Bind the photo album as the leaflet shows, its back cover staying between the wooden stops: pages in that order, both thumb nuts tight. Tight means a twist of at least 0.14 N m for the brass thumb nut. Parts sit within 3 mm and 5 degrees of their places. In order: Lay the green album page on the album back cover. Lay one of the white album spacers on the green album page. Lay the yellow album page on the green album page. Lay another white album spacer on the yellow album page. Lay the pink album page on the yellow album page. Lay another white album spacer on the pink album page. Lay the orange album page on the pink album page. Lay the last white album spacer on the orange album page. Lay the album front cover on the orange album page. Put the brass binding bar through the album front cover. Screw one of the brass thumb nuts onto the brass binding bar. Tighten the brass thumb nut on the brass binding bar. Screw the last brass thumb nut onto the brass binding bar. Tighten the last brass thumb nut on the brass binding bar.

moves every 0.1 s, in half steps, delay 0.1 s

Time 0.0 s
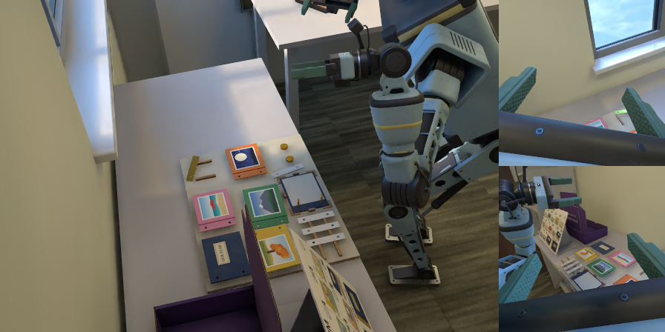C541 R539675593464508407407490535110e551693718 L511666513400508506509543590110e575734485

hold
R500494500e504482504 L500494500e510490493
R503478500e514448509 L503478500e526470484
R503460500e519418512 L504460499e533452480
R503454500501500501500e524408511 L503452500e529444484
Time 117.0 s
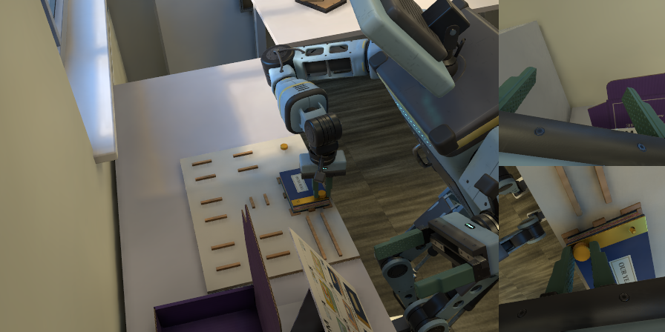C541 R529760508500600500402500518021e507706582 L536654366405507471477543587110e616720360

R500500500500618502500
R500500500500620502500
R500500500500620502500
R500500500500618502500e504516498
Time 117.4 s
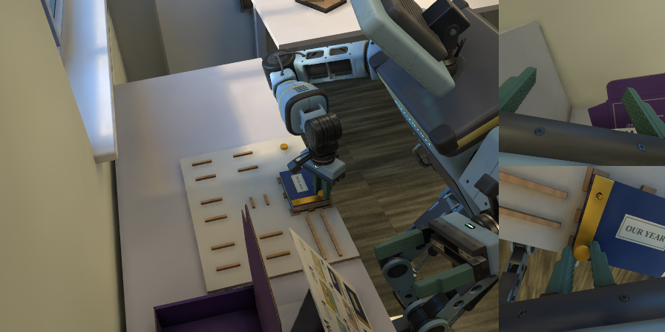C541 R529760508500600500451500587021e508710582 L536654366405507471477543587110e616720360

R500500500500618500500
R500500500500618500500
R500500500500618502500e504516500
R500500500500614502500
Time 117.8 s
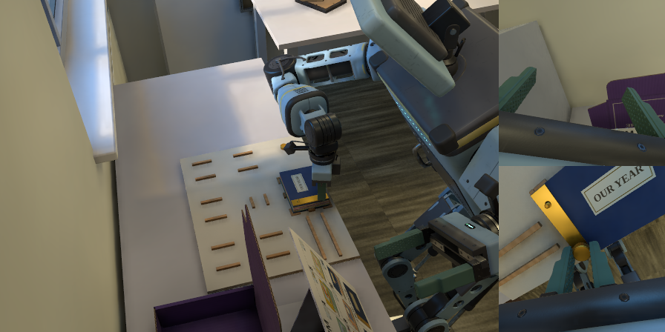C541 R528760508500600500536500593021e509714582 L536654366405507471477543587110e616720361

R500500500500592500500
R500500500500562500510
R500500500500512500508
R500500500500464500500
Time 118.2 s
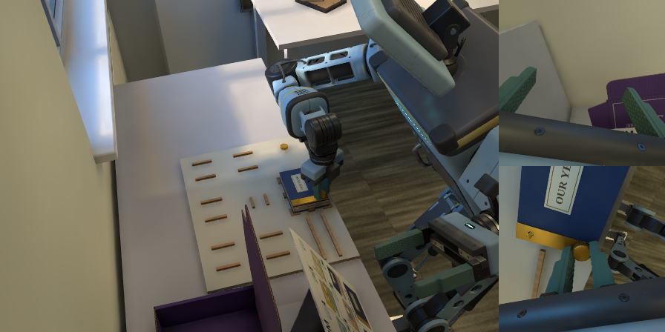C541 R528760508500600500572500569031e509716582 L536654366405507471477543587110e616720361

R500500500500422500500e494480502
R502500500500394498500
R500500500500384498500
R500500500500382500500
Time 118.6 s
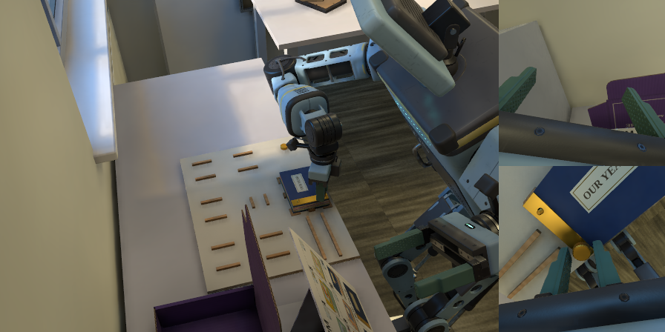C541 R529760508500600500511500599029e508712582 L536654366405507471477543587110e616720361

R500500500500380500500e494478502
R500500500500380498500
R498500500500382498500
R500500500500382500500
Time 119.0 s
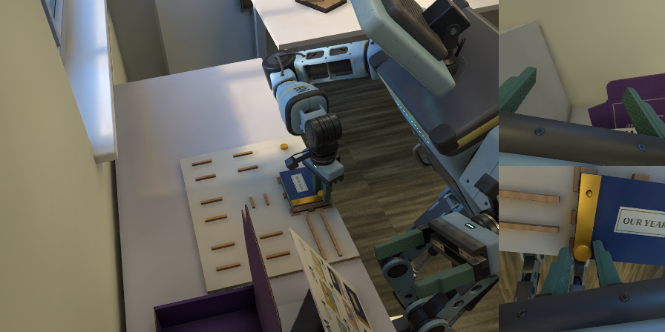C541 R528760508500600500430500572029e507708582 L536654366405507471477543587110e616720361

R500500500500382500500e494478500
R500500500500380498500
R500500500500380498500
R500500500500382498500
